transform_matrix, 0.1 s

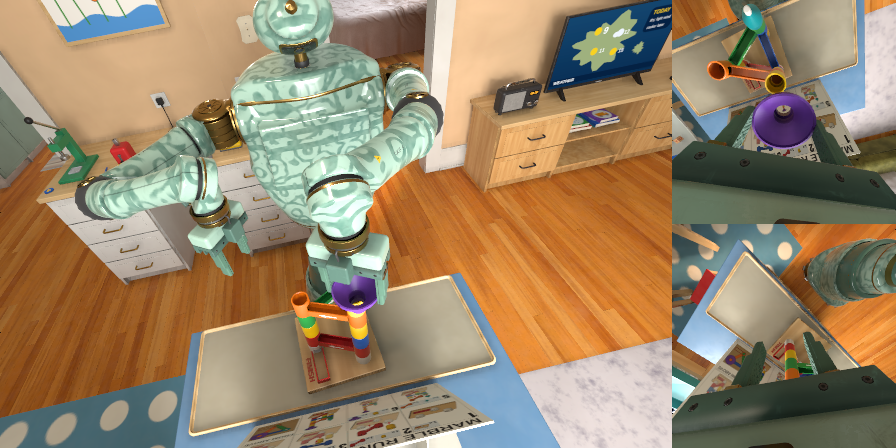R 383 -231 300, 1 0 -100, -84 55 -1, 53. L 566 -5 356, 1 2 -100, 52 85 2, 78. Base. Camera 883 -35 814, -72 4 -69, 18 98 -13
right matrix: -0.550 -0.835 0.011 0.383 -0.835 0.550 -0.004 -0.231 -0.003 -0.011 -1.000 0.300; gripper: 0.053
left matrix: -0.854 0.521 0.011 0.566 0.521 0.853 0.018 -0.005 0.000 0.021 -1.000 0.356; gripper: 0.078
base: 0.000 0.000 0.000

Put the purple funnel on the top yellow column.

right matrix: -0.550 -0.835 0.011 0.383 -0.835 0.550 -0.005 -0.231 -0.002 -0.012 -1.000 0.300
left matrix: -0.854 0.520 0.007 0.546 0.520 0.854 0.015 -0.006 0.002 0.017 -1.000 0.351; gripper: 0.068
